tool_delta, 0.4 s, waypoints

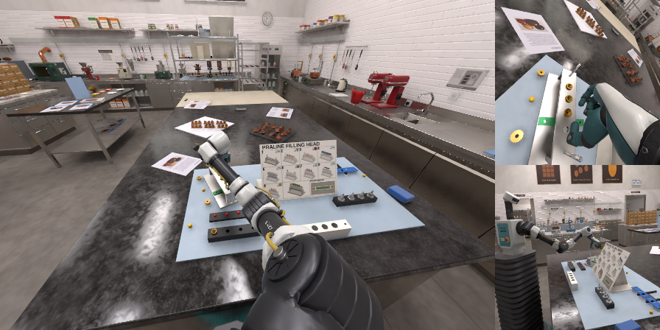R -140 498 679, -2 100 -7, -11 7 99, 21, tips 17 22 107, 17 71 108, 6 43 74, -10 39 65, -22 39 58. Base. Head -58 34. Camera 666, 0 57 82, 100 0 0

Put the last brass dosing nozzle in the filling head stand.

R512476496502498463501i500500500m500500500r500500500l500500501 B500500500 E503500
